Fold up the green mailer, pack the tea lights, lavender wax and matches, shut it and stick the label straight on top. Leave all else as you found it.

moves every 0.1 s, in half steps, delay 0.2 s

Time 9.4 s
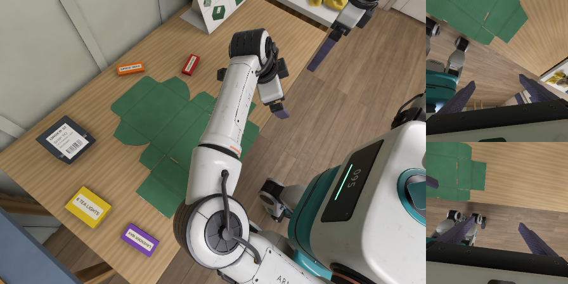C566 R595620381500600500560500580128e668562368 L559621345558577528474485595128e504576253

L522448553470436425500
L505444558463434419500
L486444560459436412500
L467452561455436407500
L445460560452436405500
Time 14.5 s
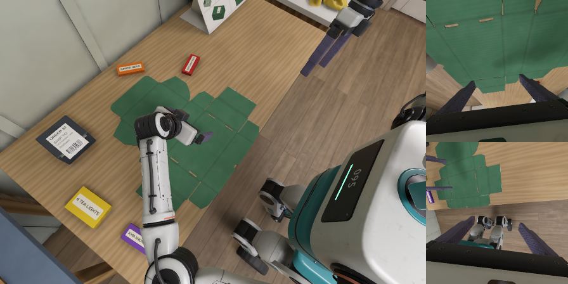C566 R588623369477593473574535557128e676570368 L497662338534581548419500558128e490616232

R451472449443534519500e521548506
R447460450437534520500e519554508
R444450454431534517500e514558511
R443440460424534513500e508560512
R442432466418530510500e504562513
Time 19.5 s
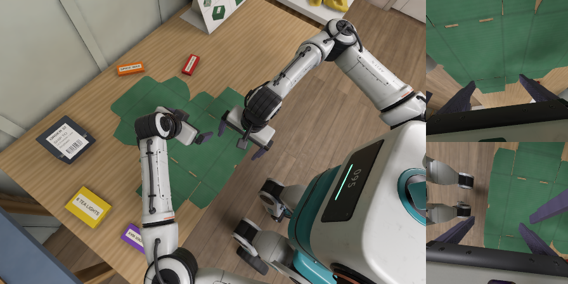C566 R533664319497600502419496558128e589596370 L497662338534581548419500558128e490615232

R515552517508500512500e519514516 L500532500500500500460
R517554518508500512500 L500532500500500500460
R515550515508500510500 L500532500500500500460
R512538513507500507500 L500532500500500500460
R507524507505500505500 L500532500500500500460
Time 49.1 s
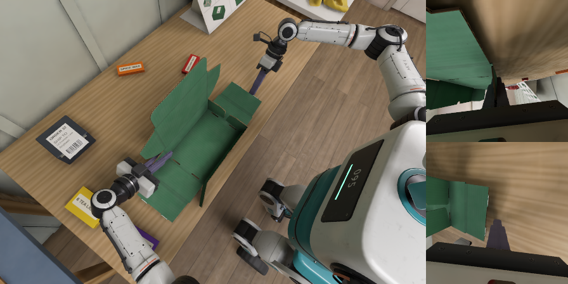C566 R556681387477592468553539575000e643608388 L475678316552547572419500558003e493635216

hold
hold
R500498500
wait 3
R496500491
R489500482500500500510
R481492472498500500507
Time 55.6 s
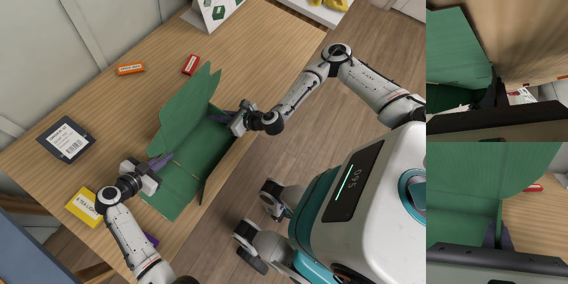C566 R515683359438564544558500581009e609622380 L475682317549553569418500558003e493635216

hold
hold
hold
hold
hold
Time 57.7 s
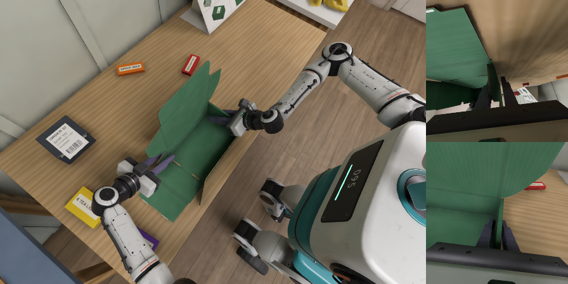C566 R514683359438566542557501582024e609621381 L474679315549554569418500558025e493634215

R534494482468500449500e482450500 L470440457507504506500e491468476
R542498474461500441500e469454492 L467456463509512516476
R545496470459500439500 L464474466513520529500
R538496471462500445500 L461492470514528540500
R529494477471500460500 L460504476516536550500
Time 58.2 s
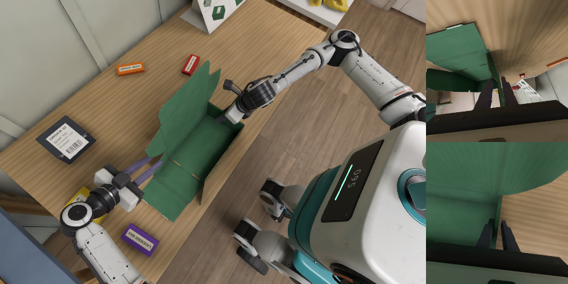C566 R522681355473594519557499582024e605611381 L465664304548553570422489562025e490627208

R519496486483500474476 L466514485519538557500
R509500494492500488500 L475518493519538559500
L482522498516536560500
L488522508518534561500
L495524513518534561500e504508470
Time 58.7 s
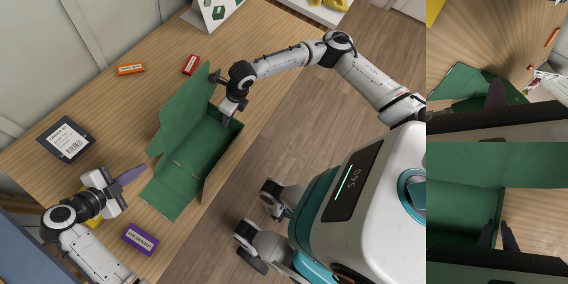C566 R528680351500600500556500583014e598609377 L456667299542564565463447576000e489624212

L497524516518534561500e504506468
L499522516518534561500
L499522516518534561500
L501520516517534557500
L504518513516532554500
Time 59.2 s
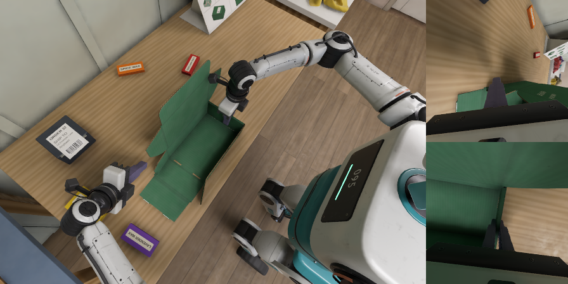C566 R528680351500600500556500583008e598609377 L455673303523571566525430567000e491626204

L516514503514524544500
L535510489509514526500
L551504480504508513500
L560500475
L565500481
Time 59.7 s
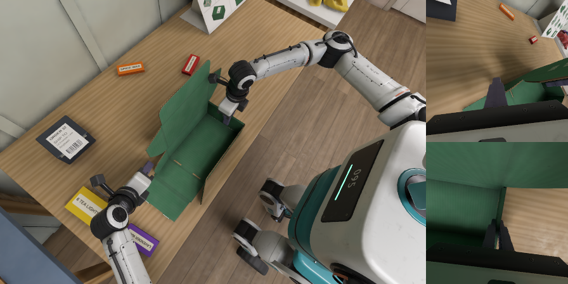C566 R528680351500600500556500583008e598609377 L461677303510570571564441549000e494630194

L567502489
L569502504e507490477
L565500519
L558500536
L547500550
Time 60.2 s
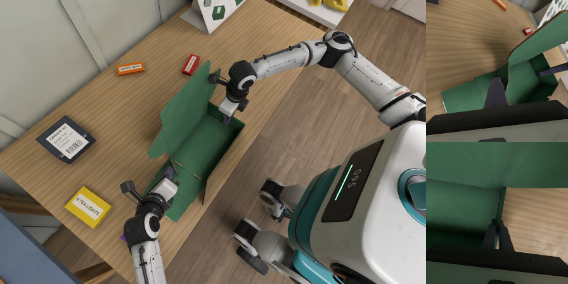C566 R528680351500600500555500583008e598609377 L478677301510570571565441549000e497628183

L532500562
L517500567
L499498563
L487500554
L487496532
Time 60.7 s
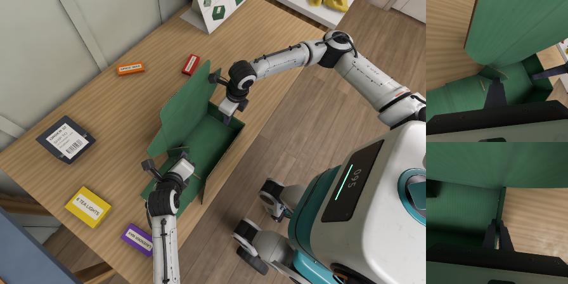C566 R528680351500600500557500582008e598609377 L487677316511570571565441549000e495632193

L500492500
L513478468494498499500
L526464442482496496500
L538452424469492494500
L546448411457490491500e484438491
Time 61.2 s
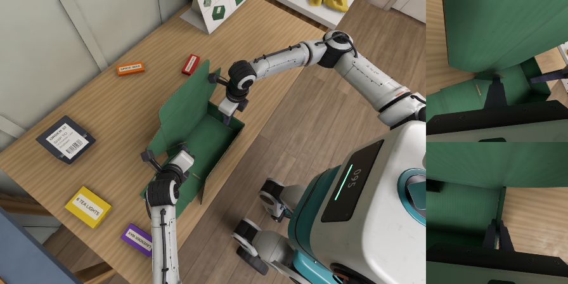C566 R528680351500600500557500582008e598609377 L488673317511573568564442551000e494632198

L554458403451492492500
L563480399453494492500
L569500400458496496500
L568514404462498496500
L557530422470498498500
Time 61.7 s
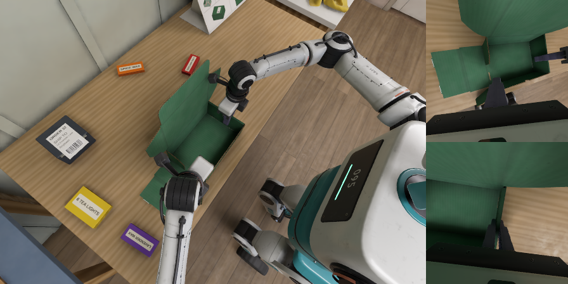C566 R528680351500600500557500582008e598609377 L502664292511592537556464574000e491619194

L537548446480500498500
L516562471488500498500
L496564489494500499500
L472550496
L451524500
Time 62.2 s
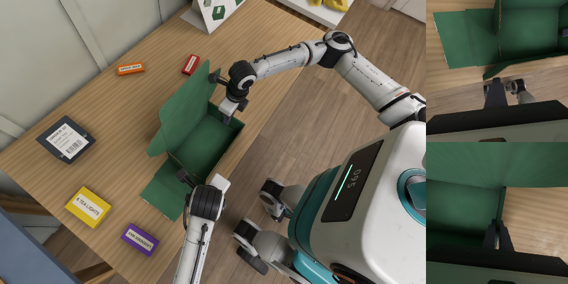C566 R528680351500600500557500582008e598609377 L512675277511598518555478581000e492619192

L440506506
L439498520
L446496534e489494534
L458498549
L472498560
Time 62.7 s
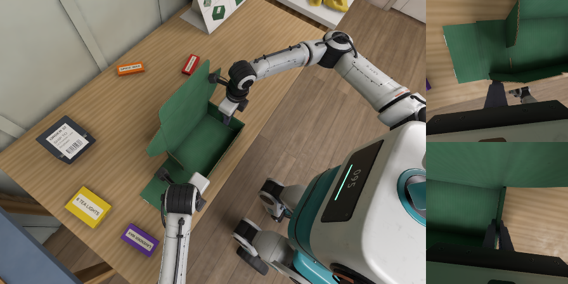C566 R528680351500600500557500582008e598609377 L498680280512598518555479581000e492621192

L487498565
L503496566
L520498563
L534500554
L546500544
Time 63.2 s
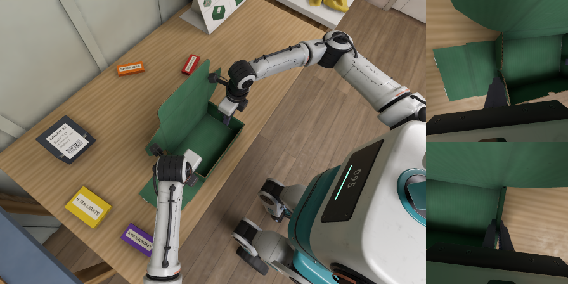C566 R528680351500600500557500582008e598609377 L495679296512598517555479581000e489622208

L555500531
L558500518
L550502506
L533502500
L519502498
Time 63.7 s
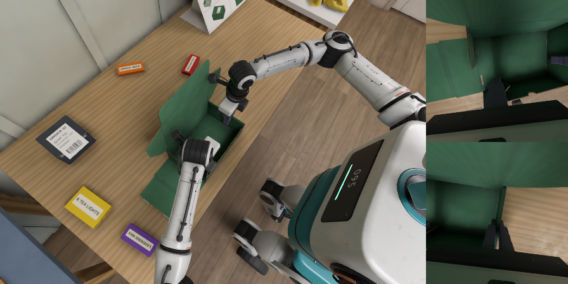C566 R528680351500600500556500583008e598609377 L508679305511598517555479581000e490624219

hold
hold
hold
L490492500
L477482502
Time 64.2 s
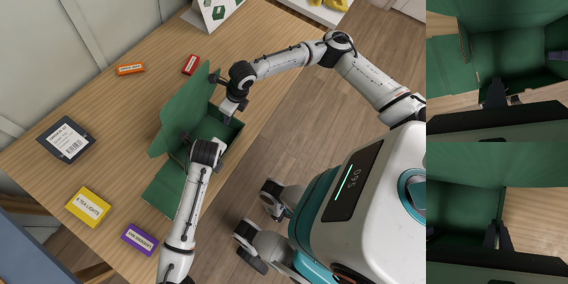C566 R528680351500600500556500583008e598609377 L511679305511598518555479581000e490625220

L462466498502500498500e494476491
L453450492
L447434479505500495500
L446426465509500494500
L440444443509500494500
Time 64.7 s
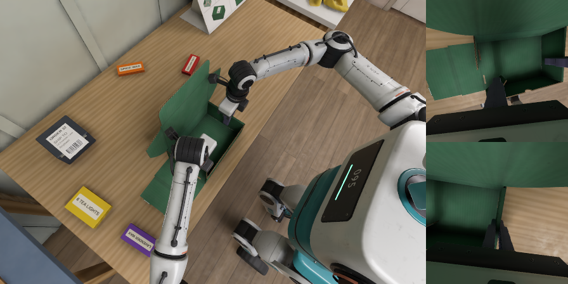C566 R528680351500600500556500583008e598609377 L503671304513597519555477580000e489620218

L435472426507500495500
L432496415507500495500
L430506410507500495500
R500500502500500500500 L431512408505500495500
R500500502498500502500 L434514411505500495500e522490431
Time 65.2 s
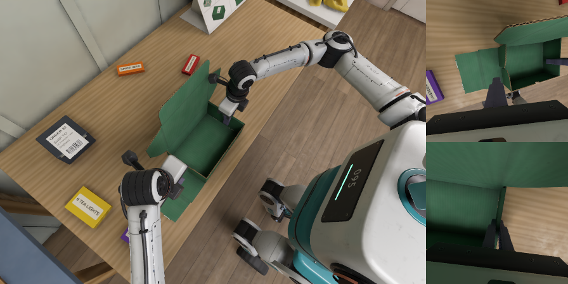C566 R528680351500600500556500583008e598609377 L485661285518594527553467578000e489616198

R502500500495500503500 L442520423505500497500
R502500500493500505500 L451526437505500497500
R500500502493500505500 L466538454
R500500502493500505500 L479548471
R500500500493500505500 L489556485500500500500
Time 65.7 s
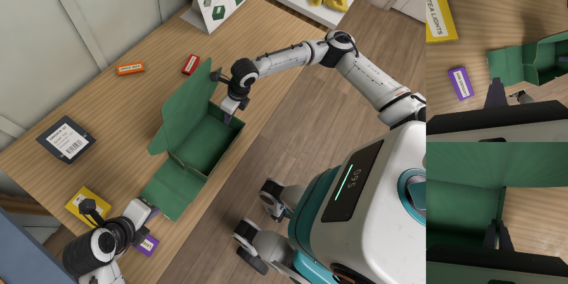C566 R528680351497600497556504583008e600610378 L469666264522592533552461576000e495615181

R502500500493500505500 L497560495
R502500502495500505500 L500550500
R500500500495500503500 L500534500
L500516500
L500506500
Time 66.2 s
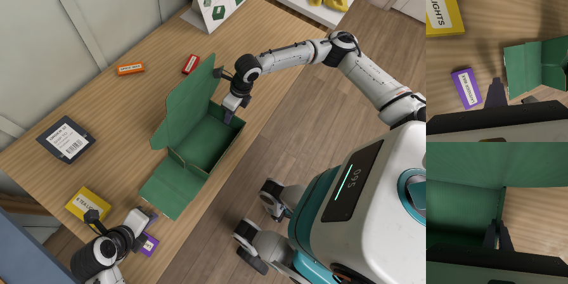C566 R528680351493599491556511582008e604611380 L467680262523592533552460576000e497619179

R500500500
hold
L502500502
L506500509
L511498516500500500510
L517490528502500498507
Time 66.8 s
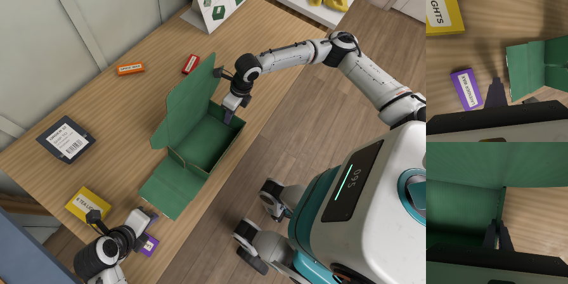C566 R528680351493599491556511582008e604611380 L467682262522592533552461576000e497620179

L523480535507500495530
R500500500500500500500 L527458540516498493500
R497500493500500500500 L529436549524498491540
R493500486500500502500 L520438555530494494540
R495500493500500500500 L502452549533488500538e511490474
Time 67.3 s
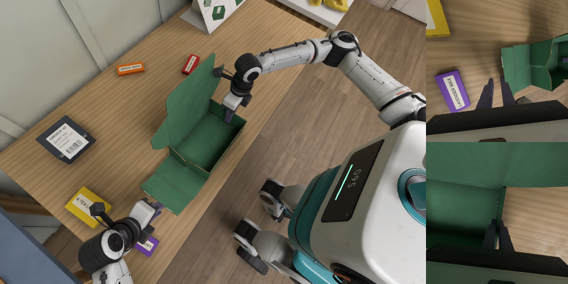C566 R529680353495600494556508582009e604611380 L473675270525588540549453573031e496620180

R495500495502498498500 L492466549534484505500
R497500495504496499500 L488480551533480507508
R499500496505496497500 L489490555533478507500
L494496558532480504500
R498502498504498499500 L500500561532480502500
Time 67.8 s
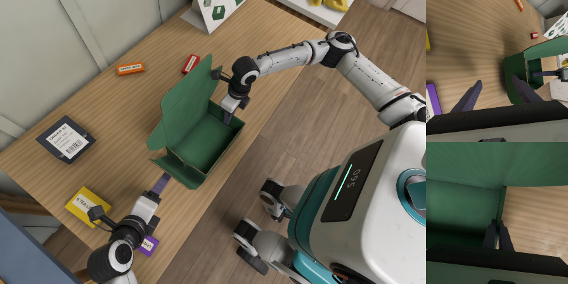C566 R528680351497600496557505582008e602611379 L472665284516572567542434562088e499619174

R500502498504498499500 L507502567530478502491
R500500498 L516504571526480503500
R500500500500496500500 L526504573520482504487
R498500500500496500500 L530502563511484506500
R498500498500498500500 L529500551502488511487
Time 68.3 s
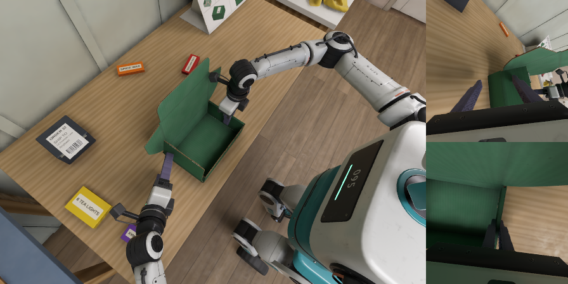C566 R528680351499600499557501582008e599610378 L475665302500552586534419549088e501624173

R498500498500500500500 L522504535493490515500
L516510522486492518500
R497500495500498500500 L508512512479492522500
L503512507474492525495
L501512504474492527500
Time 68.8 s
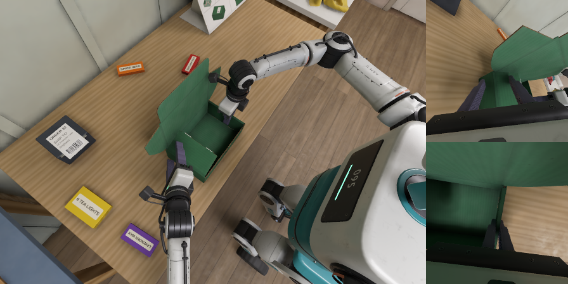C566 R528680351500600501557500582008e599610378 L481666312484553583538426555069e499629180

L500514502474492527493e486510548
L498516500474492529500
L498518500474494529492
L496522497474494527500
L498524498476494526490
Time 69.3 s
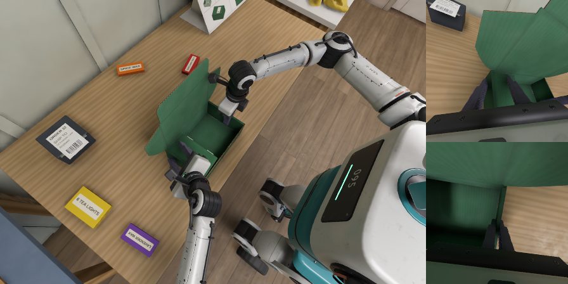C566 R528680351500600501557500582008e598610377 L481669313463563568550452572050e496633192

L497526495479496524489
L499530496479498522490
L495532493480498518490
R498500498 L497532493479500514490
L494534491477500514500e496500528
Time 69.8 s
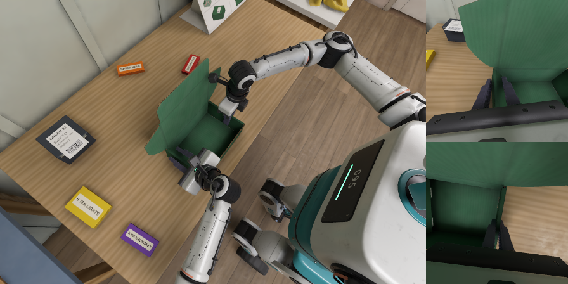C566 R528680351500600501557500582008e598610377 L480672312443563554555480581029e495637204

L496536491478502510497
L494536489480500506500
L493540486483500503490
L491540484493498494490
L491540484503498486490
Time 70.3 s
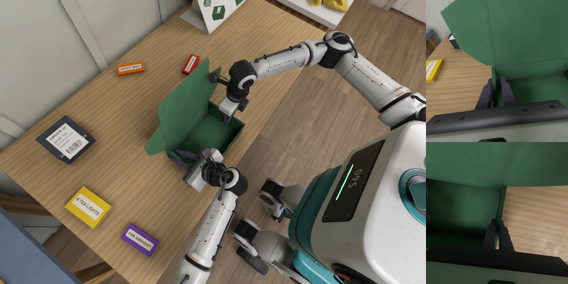C566 R528680351500600500557500582008e598610377 L480674312435561546557498582021e494637212

L493540486505498485490
L493540486503498486491
L494538489498498489492
L494538489491496492492
L496538491484496499493
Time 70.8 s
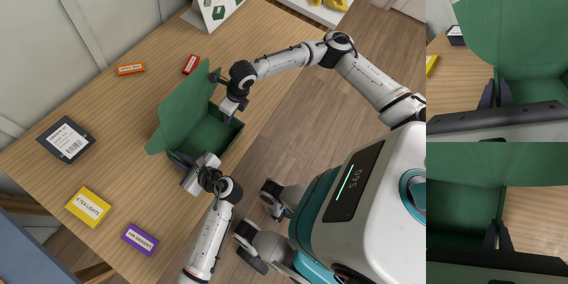C566 R528680351500600500557500582008e598610377 L479674311440560553557486581015e495638205

L496538491479498502493
L496538491477498503500
L496538491477498502500
L496538491482498500500
L496538491486498497500
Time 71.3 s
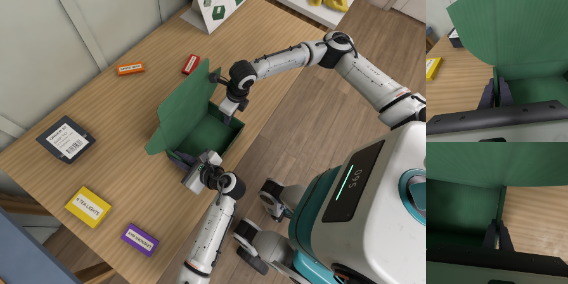C566 R528680351500600500557500582008e598610377 L479674311437560548557495582015e495638208

hold
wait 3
L494536489489498496510
L496536489489498496505
hold
L493522496
